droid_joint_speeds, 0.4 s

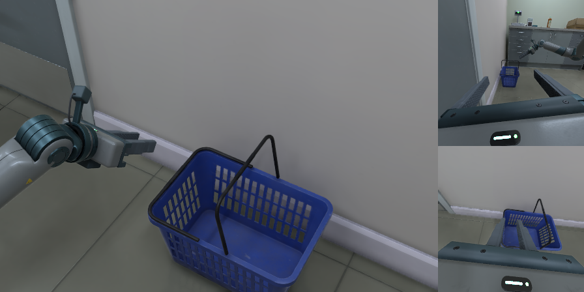R joints -32 43 46 112 64 -55 163, 446 -668 435, 78 -5 -62, -1 -100 7, 33. L joints 14 26 -21 111 103 -60 131, 502 15 502, 8 -99 -7, -98 -9 20, 128. Torso joints 272. Camera -117 -1231 1229, 58 39 -72, 56 -83 1

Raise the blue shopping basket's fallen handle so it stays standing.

[0.92, -0.01, -0.65, -0.62, -0.32, -0.61, -0.16, 0.87, 0.00, 0.00, 0.00, 0.00, 0.00, 0.00, 0.00, 0.00, 0.000]
